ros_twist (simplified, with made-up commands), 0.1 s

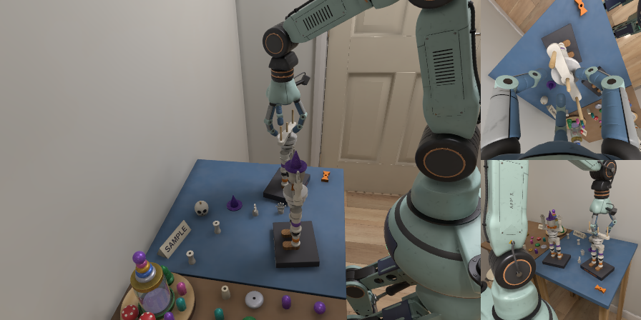R 358 -122 1031, -1 1 -100, -38 92 1, 51, tips 0 -33 147, 30 17 147, -29 17 146. Base. Camera 241 736 1549, 23 -78 -59, -97 -23 -8

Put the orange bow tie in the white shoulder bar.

twist: {linear: {x: 0.001, y: 0.000, z: 0.194}, angular: {x: 0.00, y: 0.00, z: 0.00}}
gripper: {position: 0.052}
thumb: {thumb_x: 0.000, thumb_y: 0.000, thumb_z: 0.000}
index: {index_x: 0.000, index_y: 0.000, index_z: 0.000}
middle: {middle_x: 0.000, middle_y: 0.000, middle_z: 0.000}
cmd_vel: {linear: {x: 0.000, y: 0.000}, angular: {z: 0.00}}
